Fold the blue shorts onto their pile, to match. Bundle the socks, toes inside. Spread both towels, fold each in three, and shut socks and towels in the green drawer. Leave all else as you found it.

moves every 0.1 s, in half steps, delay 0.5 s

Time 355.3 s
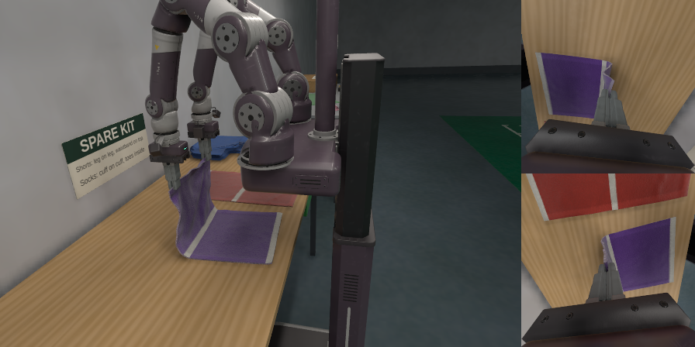C522 R449596519501600500597499476004e479476519 L435596462501600500403500524003e461476448

R486512505 L485512503
R475520509 L475520506
R470526509 L469524507
R466528511 L465528508
R465530513 L463530509500500503500
R463530512 L461530510
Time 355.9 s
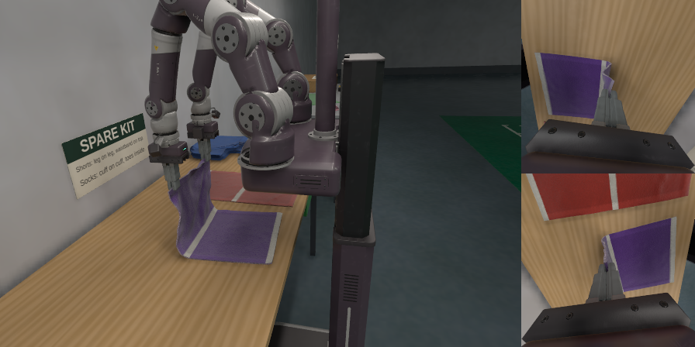C522 R448597520501600500597499476004e477478519 L434598462501600500403501524003e459477448

R464530510 L461530510
R464532510 L463530509
R464534510 L464532507
R464534510 L463534509
R465534508 L463534509
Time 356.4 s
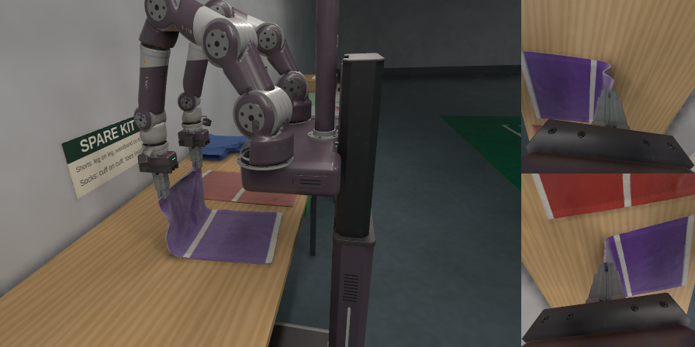C522 R438606523501600500597499476004e468486521 L424606465500600500403500524003e450485451

R465534508 L465534508
R464534510 L465534508
R465534508 L465534508
R467536510 L465534508
R467536510 L465536508
